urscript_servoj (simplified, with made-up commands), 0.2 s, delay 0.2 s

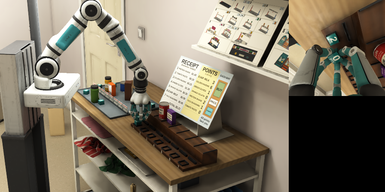R joints -13 33 117 1 30 57, 511 104 80, -1 1 -100, 70 -71 -1, 25, tips 0 -26 147, 20 -7 146, 9 15 145, -9 15 145, -21 -6 146. Torso joints 779. Base. Camera 746 -1948 1003, -10 93 -36, 99 10 0
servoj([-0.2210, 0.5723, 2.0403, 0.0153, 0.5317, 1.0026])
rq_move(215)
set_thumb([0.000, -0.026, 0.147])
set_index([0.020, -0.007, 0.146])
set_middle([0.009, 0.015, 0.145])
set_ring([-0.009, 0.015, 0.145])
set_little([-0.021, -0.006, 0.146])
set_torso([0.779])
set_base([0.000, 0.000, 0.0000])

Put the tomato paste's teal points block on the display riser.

servoj([-0.1568, 0.6552, 1.9657, 0.0046, 0.5218, 1.1439])
rq_move(240)
set_thumb([0.000, -0.016, 0.142])
set_index([0.009, -0.003, 0.141])
set_middle([0.012, 0.005, 0.142])
set_ring([-0.012, 0.006, 0.142])
set_little([-0.008, -0.005, 0.140])
set_base([0.000, 0.000, -0.0001])
